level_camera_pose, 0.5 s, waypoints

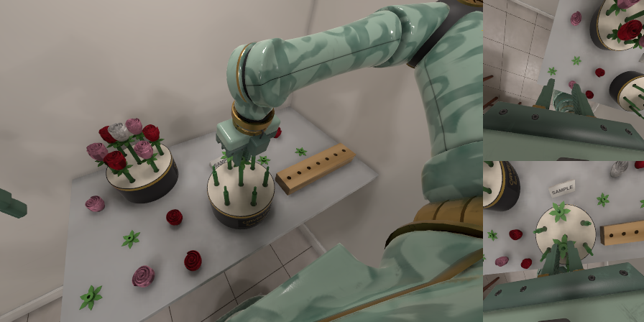R 1 309 277, -12 98 18, 84 1 54, 16. L -337 234 101, -4 100 5, 81 0 59, 34. Base. Camera 508, 0 76 65, 100 0 0
R500577319488598518584501554016 L416559275496600505581500559034 B500500500

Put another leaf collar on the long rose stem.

R500580319488598518584501554032
